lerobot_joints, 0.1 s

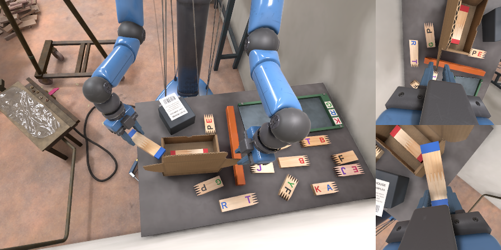R joints 7 17 92 21 -95 -61, 588 -195 980, 26 33 -91, 85 -53 5, 41. L joints -1 44 66 11 -108 -78, 674 161 1067, 2 -19 -98, -99 -12 0, 26. Torso joints 785. Base. Camera 855 -21 1662, -43 2 -90, -3 100 3
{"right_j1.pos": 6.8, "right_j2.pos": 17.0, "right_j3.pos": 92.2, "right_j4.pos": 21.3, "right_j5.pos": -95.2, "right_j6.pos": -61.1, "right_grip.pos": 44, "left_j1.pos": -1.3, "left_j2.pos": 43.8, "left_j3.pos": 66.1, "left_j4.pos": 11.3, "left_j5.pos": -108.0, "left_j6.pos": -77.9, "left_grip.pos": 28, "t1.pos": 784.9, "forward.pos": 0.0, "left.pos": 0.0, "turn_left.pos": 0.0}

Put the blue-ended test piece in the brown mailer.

{"right_j1.pos": 3.0, "right_j2.pos": 17.6, "right_j3.pos": 94.4, "right_j4.pos": 25.5, "right_j5.pos": -100.0, "right_j6.pos": -62.2, "right_grip.pos": 33, "left_j1.pos": -1.2, "left_j2.pos": 43.9, "left_j3.pos": 65.9, "left_j4.pos": 11.3, "left_j5.pos": -107.8, "left_j6.pos": -78.0, "left_grip.pos": 28, "t1.pos": 784.9, "forward.pos": 0.0, "left.pos": 0.0, "turn_left.pos": 0.0}
